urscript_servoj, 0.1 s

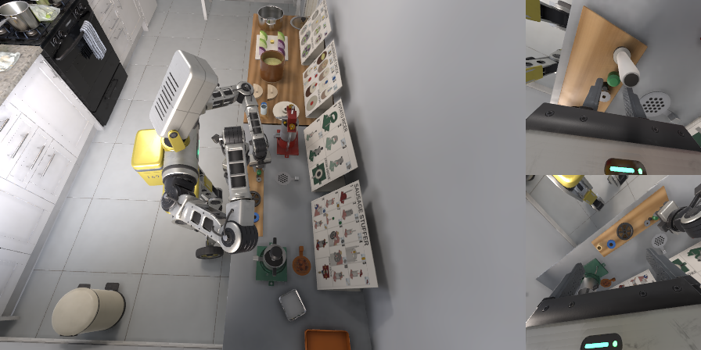R joints 121 40 -76 124 -50 102 -58, 260 -120 380, 0 1 -100, 50 87 1, 110. L joints 79 29 -101 110 75 -78 1, 366 69 58, 0 -1 -100, 99 13 0, 36. Torso joints 471. Base. Camera 278 -566 1161, 8 47 -88, 99 -11 3
servoj([2.1130, 0.7002, -1.3213, 2.1658, -0.8758, 1.7883, -1.0179]) # right
rq_move(0) # right
servoj([1.3762, 0.5005, -1.7550, 1.9164, 1.3121, -1.3639, 0.0138]) # left
rq_move(171) # left
set_torso([0.471])
set_base([0.000, 0.000, 0.0000])

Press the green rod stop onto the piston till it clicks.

servoj([1.3363, 0.4905, -1.7778, 1.8851, 1.2687, -1.3321, 0.0064]) # left
